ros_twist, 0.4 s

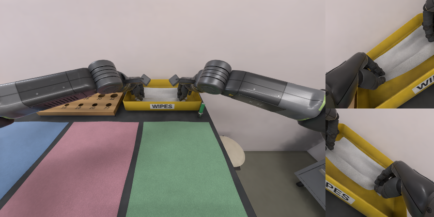R 689 -84 22, 23 13 -97, 96 13 24, 1, tips 15 38 124, 21 53 126, 4 55 125, -13 56 122, -28 56 109. L 693 100 22, 23 -13 -96, -96 13 -25, 1, tips 15 -37 125, 21 -53 126, 4 -55 125, -13 -56 122, -28 -57 110. Base. Head 0 20. Camera 271 0 313, 76 0 -66, 0 -100 0

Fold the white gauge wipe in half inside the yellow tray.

right_twist: {linear: {x: 0.019, y: 0.002, z: 0.002}, angular: {x: 0.00, y: 0.00, z: 0.00}}
right_gripper: {position: 0.017}
right_thumb: {thumb_x: -0.001, thumb_y: -0.020, thumb_z: -0.001}
right_index: {index_x: 0.000, index_y: 0.011, index_z: -0.002}
right_middle: {middle_x: 0.000, middle_y: 0.012, middle_z: -0.001}
right_ring: {ring_x: 0.000, ring_y: 0.012, ring_z: -0.001}
right_little: {little_x: 0.001, little_y: 0.016, little_z: 0.000}
left_twist: {linear: {x: 0.017, y: -0.002, z: 0.004}, angular: {x: 0.00, y: 0.00, z: 0.00}}
left_gripper: {position: 0.015}
left_thumb: {thumb_x: -0.002, thumb_y: 0.013, thumb_z: -0.001}
left_index: {index_x: 0.000, index_y: -0.011, index_z: -0.001}
left_middle: {middle_x: 0.000, middle_y: -0.011, middle_z: 0.000}
left_ring: {ring_x: 0.000, ring_y: -0.009, ring_z: -0.001}
left_little: {little_x: 0.001, little_y: -0.013, little_z: -0.001}
cmd_vel: {linear: {x: 0.000, y: 0.000}, angular: {z: 0.000}}
head: {pan: 0.00, tilt: 0.00}
